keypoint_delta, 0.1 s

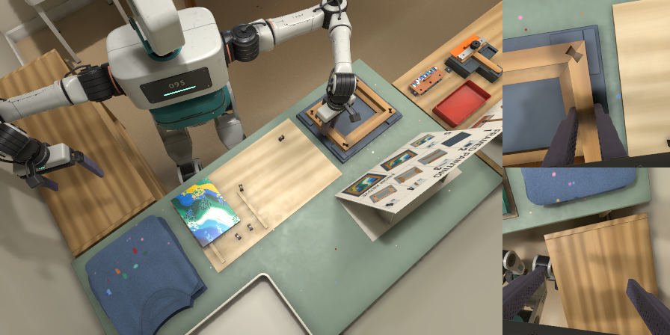R -567 821 302, 0 100 0, -96 0 -29, 128. L 230 982 542, 1 100 0, -79 0 -61, 25. Base. Camera 1027, -5 93 37, 100 5 0

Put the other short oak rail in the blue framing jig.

R501500500 L500502500501500503494500498 B500500500
